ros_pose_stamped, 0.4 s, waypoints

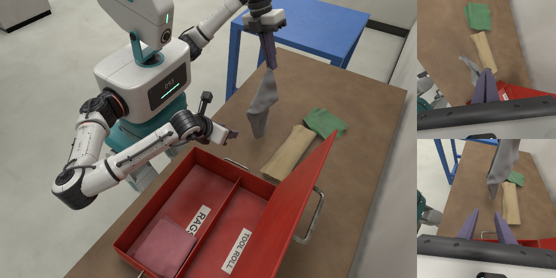R 415 -28 212, 8 72 -69, 100 -6 5, 42. L 444 174 364, 39 -1 -92, 89 -23 38, 2. Base. Camera 715 -578 904, -37 53 -76, 82 57 1
right_pose: {position: {x: 0.4153, y: -0.0281, z: 0.2125}, orientation: {x: -0.661, y: -0.638, z: -0.304, w: 0.253}}
right_gripper: {position: 0.0420}
left_pose: {position: {x: 0.4439, y: 0.1738, z: 0.3640}, orientation: {x: 0.771, y: 0.605, z: 0.151, w: 0.128}}
left_gripper: {position: 0.0019}
base: {forward: 0.0000, left: 0.0000, turn_left: 0.000}

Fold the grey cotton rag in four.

right_pose: {position: {x: 0.4221, y: -0.0064, z: 0.2117}, orientation: {x: -0.659, y: -0.636, z: -0.309, w: 0.256}}
left_pose: {position: {x: 0.4359, y: 0.1752, z: 0.4109}, orientation: {x: 0.722, y: 0.649, z: 0.174, w: 0.167}}
left_gripper: {position: 0.0000}
base: {forward: 0.0000, left: -0.0001, turn_left: 0.000}
